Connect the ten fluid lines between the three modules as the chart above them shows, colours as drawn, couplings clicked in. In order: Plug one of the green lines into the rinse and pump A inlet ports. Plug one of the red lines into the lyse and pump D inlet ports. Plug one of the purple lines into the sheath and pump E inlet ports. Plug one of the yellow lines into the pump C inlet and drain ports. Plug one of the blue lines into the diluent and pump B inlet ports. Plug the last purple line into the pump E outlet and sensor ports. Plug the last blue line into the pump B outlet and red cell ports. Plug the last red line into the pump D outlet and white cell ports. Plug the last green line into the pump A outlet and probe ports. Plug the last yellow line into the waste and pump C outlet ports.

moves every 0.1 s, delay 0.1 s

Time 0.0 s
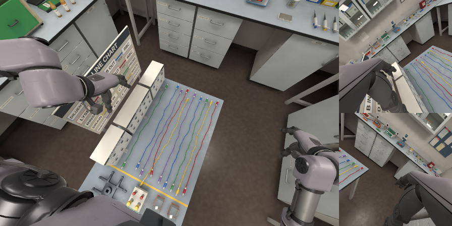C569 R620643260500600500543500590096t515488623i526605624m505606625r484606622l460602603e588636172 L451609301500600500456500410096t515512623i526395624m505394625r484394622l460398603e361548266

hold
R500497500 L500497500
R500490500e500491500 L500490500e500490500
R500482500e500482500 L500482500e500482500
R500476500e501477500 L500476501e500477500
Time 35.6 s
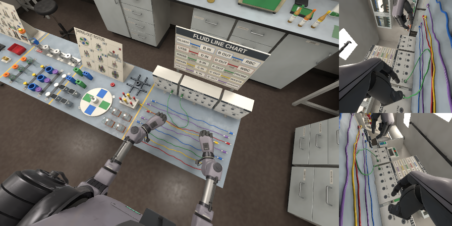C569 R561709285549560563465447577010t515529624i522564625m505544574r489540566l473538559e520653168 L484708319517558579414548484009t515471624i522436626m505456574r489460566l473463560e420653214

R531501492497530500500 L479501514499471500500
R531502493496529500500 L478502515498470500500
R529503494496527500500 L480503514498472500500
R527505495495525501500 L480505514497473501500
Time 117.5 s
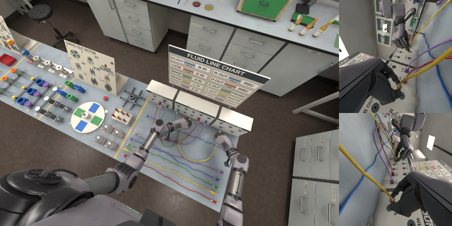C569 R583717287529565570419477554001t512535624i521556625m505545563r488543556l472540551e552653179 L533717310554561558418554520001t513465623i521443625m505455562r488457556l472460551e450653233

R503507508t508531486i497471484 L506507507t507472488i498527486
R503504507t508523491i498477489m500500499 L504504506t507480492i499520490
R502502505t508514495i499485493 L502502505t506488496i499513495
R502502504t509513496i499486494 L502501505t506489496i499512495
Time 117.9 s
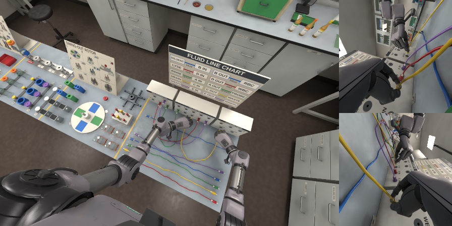C569 R584719289528566570419477554000t511536624i521556626m505545563r488543556l472540551e554653183 L535719312555561557418554520000t512464623i521443625m505455562r488457556l472460551e452652238

L501502503
Lt505488496
R500500500
Rt503516495
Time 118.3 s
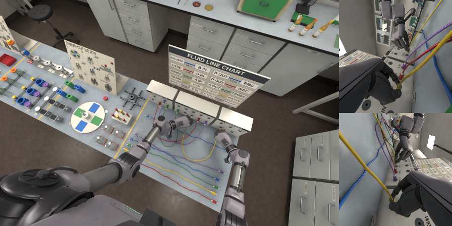C569 R585719290528566570419477554002t515534624i521557626m505545562r488543556l472540551e554653185 L535719314555561557418554520002t514466623i521443625m505455562r488457556l472460551e452652241

hold
hold
R501500503500501499500 L501500502499499501500
R501500505 L502500505499498501500
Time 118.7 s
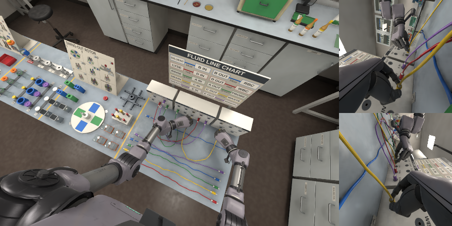C569 R585719290528566570419477554002t514534624i521557626m505545562r488543556l472540551e554653185 L535719314555561557418554520002t514466623i521443625m505455562r488457556l472460551e452652241

R502499506501501499500 L503499506499498501500
R502499505 L503499505
R502500504 L502500504
R502500505 L502500505
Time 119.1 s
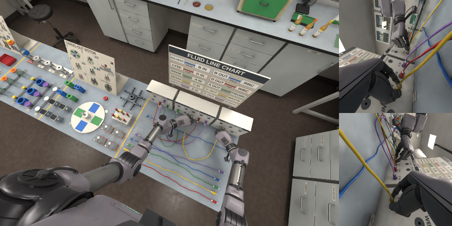C569 R586719292530565570420478555002t514534624i521557626m505545562r488543556l472540551e554652187 L536719316552563557417553517002t514466623i521443625m505455562r488457556l472460551e454651242

R502499505t504517494i499484493m500500501 L502499504
R502498505t504520493i499481492 L502498504t503486496i499514495
R502498505t504523492i498478490 L501499504t503483495i499516493
Rt504526490i498476488 L501499504t503480493i498519491
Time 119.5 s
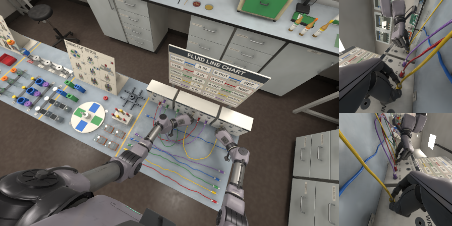C570 R586719293529565570420478555002t514534624i521557626m505545563r488543556l472540551e555652188 L537719316553563557417553517002t515466624i521443625m505455562r488457556l472460551e454651243

R502498505t505529488i498473486 Lt504477491i498522489
Rt506531486i498471484 L502498504t505474489i498524487
Lt506472488i498526486
hold
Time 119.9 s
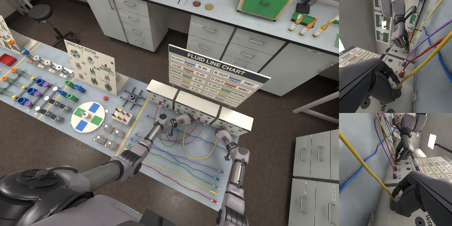C570 R586719293530565570420478555001t512535624i521556625m505545563r488543556l472540551e555652188 L537719317552563557417553517001t513465623i521444625m505455562r488457556l472460551e454651243

hold
R501499505 L502498505t507472487
R501500507 L503498506
R502499508 L503497507
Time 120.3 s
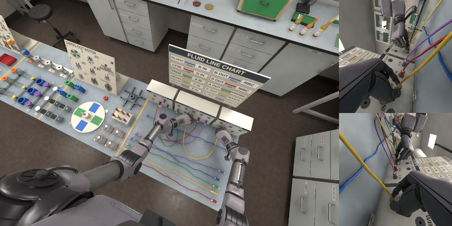C570 R586719293530565570420478555001t512535624i521556625m505545563r488543556l472540551e555652189 L537719317552563557417553517000t512465623i521444625m505455562r488457556l472460551e454651244

R502497509 L504497508
R503496511 L505496509
R504495513 L505495510
R504495514 L506494512
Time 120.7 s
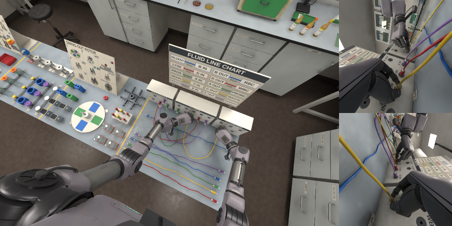C570 R586719294530566569420478555001t513535624i521556625m505545563r488543556l472540551e555652190 L537719318552564557417553517000t513465623i521444624m505455562r488457556l472460551e455650245

R505494515501500500500 L506494513
L506494513
hold
hold
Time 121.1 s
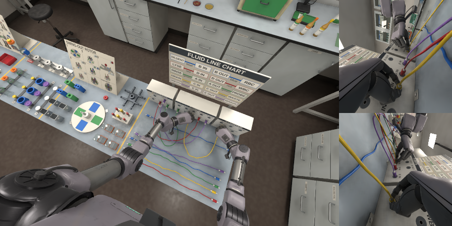C570 R587719295529566569420478555001t513535624i521556625m505545563r488543556l472540551e556651192 L538719319552564557417553517001t513465623i521444624m505455562r488457556l472460551e456650246

hold
R502497507t504516495i499484494 L503497506t504485495i499514494
R501499503500500500500t499500500i500499500 L501499502500500500500t499500500i500501500
R500498500t500499500i500501500 L499498499t500501500i500499500
R498495496 L497495496
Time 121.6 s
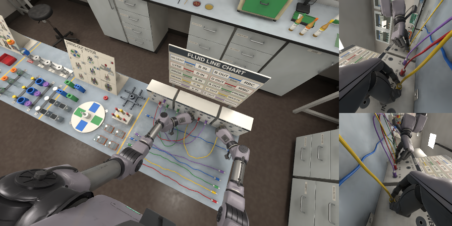C569 R587719295529567569420478556003t513533624i521557626m505545563r488543556l472540551e555652190 L538719318552564556417553516003t513466624i521442625m505455562r488457556l472460551e455650245

R494488487t500500499i500500499 L491489489500501500500t501500499i500500499
R491482478t500499500i500501500 L483482481t500501500i500499500
R490475472t501496500i501506500m500499504r500499504l500499503 L476474477t501505501i501495501m500501505r500502504l500501503
R491469473t502495500i501507500m500500506r500499505l500499504 L474468479i500494501m500501506r500503506l501502505
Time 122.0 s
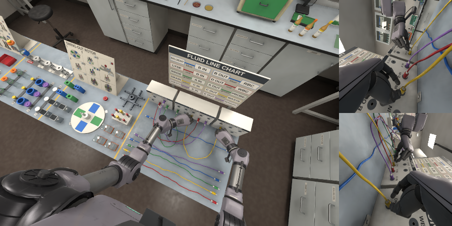C569 R585714290529566569420478556003t513533624i521558625m505545563r488543556l472540551e552653182 L534715314553564556417553517003t513467623i521442624m505455562r488457556l472460551e452653235

R491464472m500500506r500499505l500499505 L473464481m500500506r500502508l501502506
R492464472t501498500m500500506r500499505l500499505 L473465481t501502500i500497500m500500506l500501505
R493469477m500499505r500499505l500499504 L477469484t501501500m500500505r500500504l500501504
R495475481m500499504r500499504l500499503 L481475487m500501505
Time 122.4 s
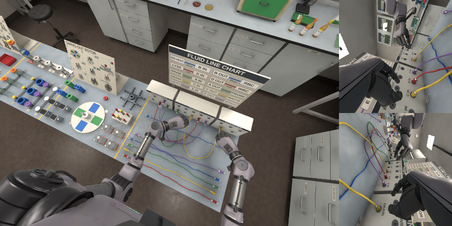C569 R581700278529567569420478556011t515528624i522564625m505544570r488541561l473539556e548653165 L522701306553564556417553517010t514471624i522436625m505456569r489460563l473462557e444654217

R496484488r500499503l500499502 L488484492r500500502
R498490493m500500501 L493490495
R500495497 L497495498
hold
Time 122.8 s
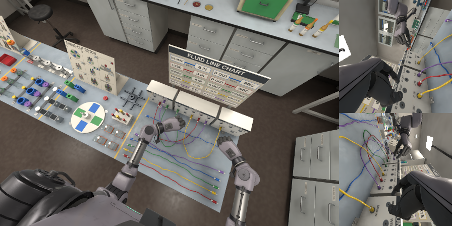C569 R579692272529566569420478555011t515528624i522565625m505543574r489540566l473537559e548651157 L516692302553564556417553517011t515472624i522435625m505457574r489460566l473463559e440653209

R500500500
hold
R501502499500501499500t500501500 L496502501501499501500t500499500i500501500
R510511493502506499500t501502500i500498500 L478508508503497504500t500497500i500502500
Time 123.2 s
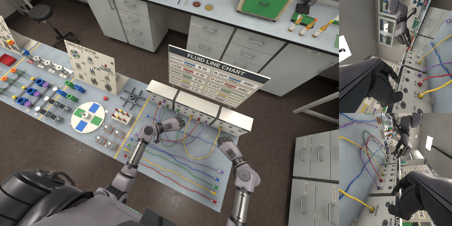C569 R579692272529566569420478555011t515528624i522565625m505544574r489540566l473537559e548651156 L516692302552564556417553517011t515472624i522435625m505457574r489460566l473463559e440653209

R518521488504511499500t501507498i500494498m500500498r500500498l500500499 L459515515506493507500t501493498i500507498m500500498r500500498l500499499
R517522487507517500500t500499500i500501500m500500501r500501500l500500501 L455517515507485504500t500499500i500501500m500499500r500501500l500499500
R513517490510522500500t500504499i500497499m500500499r500500499l500500499 L463515513506477500500t500502501i500498501m500500501r500500501l500500501
R509514492511524501500t500507499i499494499m500500498r500501498l500500498 L469513510504472498500m500500501r500500501
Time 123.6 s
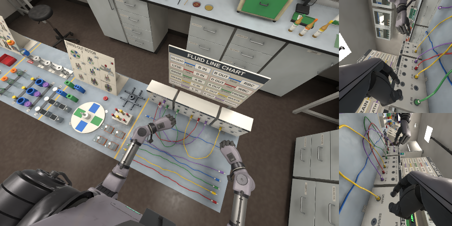C569 R586700267545560566434472570007t515531623i522563625m505543574r489540565l473537559e545650151 L499698309536561570412548504007t515469624i522438625m505456574r489460566l473462559e429653207

R508514494510525501500t501512497i499488497m500500497r500500497 L471512510504470497500
R508512496508526502500t500496501i501504501m500500502r500500501l500500501 L473511510503470498500
R507512496506526502500i501508502m500500503 L474511511501470500500
R507512497505527502500 L475512512499470501500e513499495
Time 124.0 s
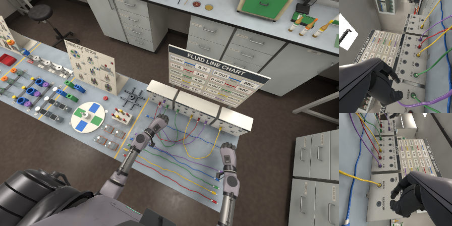C569 R590704265563554555460462583000t516536623i521558624m505543573r489540564l473537558e538651152 L488703313510558581418550474010t515471625i522436626m505457574r489460566l473463560e429652203

R507512498504529502500r500500501e475504518 L475514511498470502500e517500500
R506513499501529503500 L476515511497472503500
R507514498499528503500 L480515511496474504500
R507514499497527504500 L480515512494475505500
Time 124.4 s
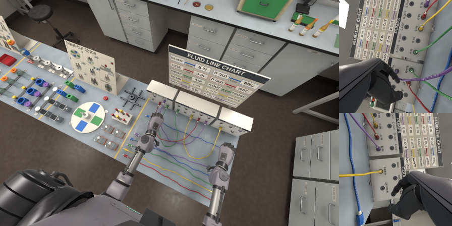C569 R594710262579555528498458591009t515530624i522564625m505544574r489540566l473537559e528653159 L476709318476560576434547442010t515471625i522436626m505457574r489460566l473463560e435652202

R506514500495526504500 L479515512492476506500
R508514500492526504500 L480517512491476508500
R508514501490525505500 L481518512490477509500
R507512501490521505500 L485515510491482508500
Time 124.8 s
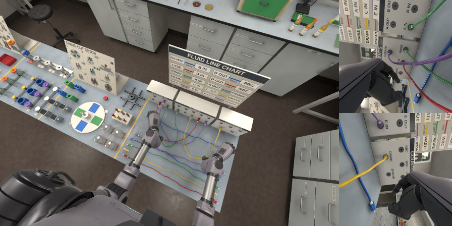C569 R597716260579561493534467588009t515529624i522564625m505544574r489540566l473537559e524654172 L466716322446563556454534418010t515471625i522436626m505457574r489460566l473463560e441653211

R505510501490516504500 L487512508491486507500
R503507501493510502500 L492507505494491505500
R502504501496506502500 L496504504496495503500
R501501500498503501500 L498502501498497501500
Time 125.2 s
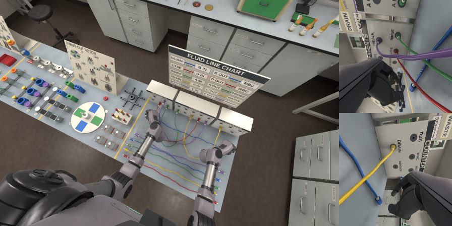C569 R599721260571563469554479582009t515529624i522564625m505544574r489540566l473537559e527654185 L460720325432563537468520407010t515471625i522436626m505457574r489460566l473463560e445654222

hold
L500500500
hold
hold
